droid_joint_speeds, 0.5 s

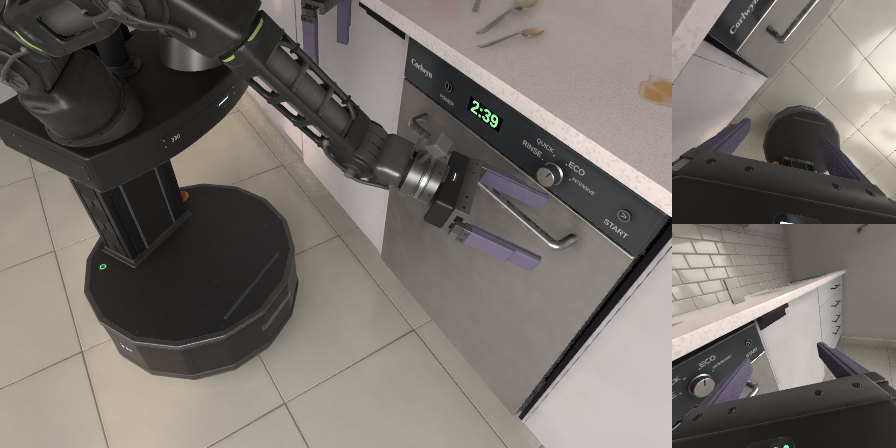R joints -13 58 -4 88 11 -40 -24, 802 -35 845, 96 14 -24, 14 -99 0, 110. L joints -15 -9 -8 137 -25 57 22, 332 215 865, 0 0 -100, 0 -100 0, 110. Torso joints 445. Camera 775 -554 1340, -32 59 -74, 87 49 1

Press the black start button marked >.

[-0.01, -0.02, 0.00, 0.03, 0.01, -0.01, 0.00, 0.00, 0.00, 0.00, 0.00, 0.00, 0.00, 0.00, 0.00, 0.00, 0.000]
